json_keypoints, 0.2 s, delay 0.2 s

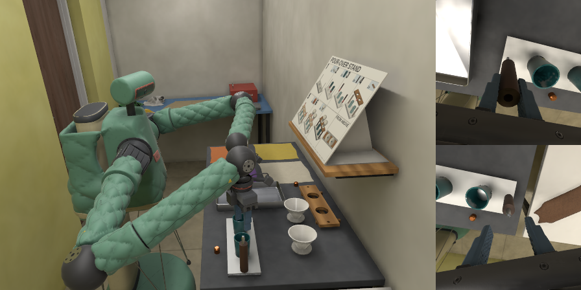R 493 -634 1033, 0 0 -100, 35 -94 0, 50. L 512 -355 973, 0 0 -100, -6 -100 0, 25. Base. Camera 398 -1450 1626, 4 93 -38, 100 -6 -6
{"right": {"points": [492.7, -634.5, 1153.4, 480.5, -601.3, 1033.5, 504.9, -667.3, 1033.4]}, "left": {"points": [512.3, -354.9, 1093.0, 510.5, -378.1, 973.1, 513.4, -332.7, 972.9]}, "base": [0.0, 0.0, 0.000]}

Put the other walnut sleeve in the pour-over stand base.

{"right": {"points": [492.5, -634.6, 1153.4, 480.5, -601.4, 1033.4, 504.8, -667.5, 1033.4]}, "left": {"points": [511.6, -354.9, 1054.7, 510.1, -374.7, 934.8, 512.6, -336.3, 934.6]}, "base": [0.1, -0.1, 0.000]}
